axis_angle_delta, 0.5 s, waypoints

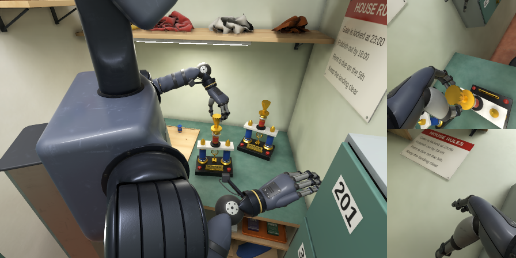R 469 -83 1137, 84 -2 -54, 54 -2 84, 96, tips 15 -12 123, 21 106 124, 4 106 125, -13 107 122, -28 104 102. L 423 405 1123, 0 0 -100, -51 86 1, 45, tips 15 -17 124, 24 -77 125, 6 -77 125, -10 -42 56, -22 -42 51. Base. Camera 78 -360 1602, 24 80 -55, 96 -29 -1

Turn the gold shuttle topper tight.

right position: 0.0 0.0 0.0; thumb: 0.0 0.0 0.0; index: 0.0 0.0 0.0; middle: 0.0 0.0 0.0; ring: 0.0 0.0 0.0; little: 0.0 0.0 0.0
left position: 0.0 -0.1 0.0; rotation: 0.00 0.00 1.00 59.6; gripper: 4.7; thumb: 0.0 0.0 0.0; index: 0.0 0.0 0.0; middle: 0.0 0.0 0.0; ring: 0.0 0.2 0.8; little: 0.1 0.4 0.6
base: 0.0 0.0 0.0
